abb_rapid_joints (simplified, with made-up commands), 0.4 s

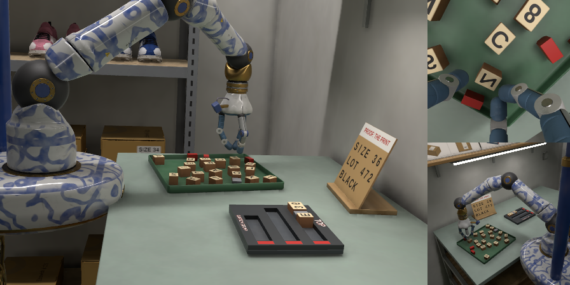R joints -13 49 33 77 -28 62 -54, 525 303 60, -1 0 -100, -25 97 0, 24, tips 0 -43 147, 7 4 147, -8 4 147. Torso joints 536. Base. Camera 259 -1115 372, 14 97 -21, 99 -14 5
MoveAbsJ [-13.1,49.3,33.5,77.2,-28.1,62.1,-53.9], v10, fine, tool0;
g_MoveTo 24.3;
Set_thumb [0.0,-43.3,146.7];
Set_index [7.3,4.2,146.6];
Set_middle [-7.6,4.3,147.0];
Set_torso [536.5];
Set_base [0.0,0.0,0.0];

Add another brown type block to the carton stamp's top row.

MoveAbsJ [-13.8,50.1,33.3,76.6,-28.2,61.8,-53.5], v20, fine, tool0;
g_MoveTo 23.6;
Set_thumb [0.0,-43.0,147.1];
Set_index [7.2,3.7,145.7];
Set_middle [-7.0,4.2,146.9];
